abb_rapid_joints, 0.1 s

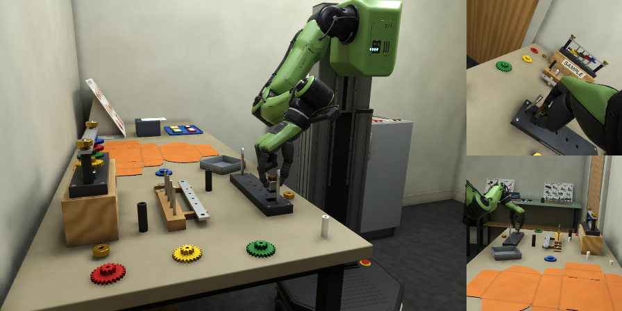R joints 9 37 101 -102 79, 451 -466 65, 2 -2 -100, 15 -99 2, 9, tips 15 32 124, 16 66 125, 6 45 63, -10 43 55. Torso joints 715. Base. Camera 1156 -719 312, -95 21 -24, 22 98 0
MoveAbsJ [8.6,37.5,100.9,-101.9,78.6], vmax, fine, tool0;
g_MoveTo 8.5;
Set_thumb [15.2,31.5,123.8];
Set_index [15.6,65.5,124.8];
Set_middle [6.3,44.6,63.0];
Set_ring [-10.2,42.9,55.5];
Set_torso [715.1];
Set_base [0.0,0.0,0.0];

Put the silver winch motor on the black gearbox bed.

MoveAbsJ [7.8,37.4,100.5,-100.1,77.9], vmax, fine, tool0;
g_MoveTo 0.0;
Set_thumb [16.1,43.7,119.9];
Set_index [17.4,52.3,121.0];
Set_ring [-10.2,43.0,55.4];
